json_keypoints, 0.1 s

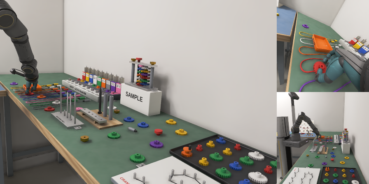R 314 278 7, -23 19 -95, 50 86 5, 14, tips 14 21 91, 14 58 91, 5 36 62. Base. Camera 291 -1108 333, 43 88 -22, 90 -43 7
{"arm": {"points": [341.4, 255.0, 121.4, 305.2, 263.5, 6.1, 322.5, 292.9, 7.9], "thumb": [14.1, 20.6, 90.8], "index": [14.3, 58.3, 91.5], "middle": [4.8, 36.3, 62.0]}, "base": [0.0, 0.0, 0.000]}

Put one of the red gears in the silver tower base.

{"arm": {"points": [340.7, 254.3, 115.1, 306.4, 265.8, -0.1, 320.3, 289.4, 1.4], "thumb": [14.1, 25.1, 90.0], "index": [14.3, 53.9, 91.5], "middle": [4.8, 36.3, 61.9]}}
